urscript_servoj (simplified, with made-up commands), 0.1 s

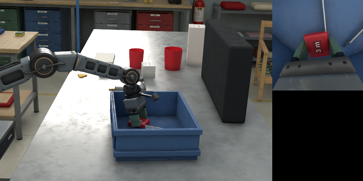R joints -17 61 47 -11 60 -137, 702 159 28, 25 -10 -96, -37 -93 0, 65. Torso joints 490. Camera 685 -1419 705, 0 94 -33, 100 1 3
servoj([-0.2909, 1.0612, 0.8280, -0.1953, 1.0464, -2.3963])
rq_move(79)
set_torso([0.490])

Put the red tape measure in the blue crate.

servoj([-0.2908, 1.0596, 0.8307, -0.1951, 1.0434, -2.3956])
rq_move(37)
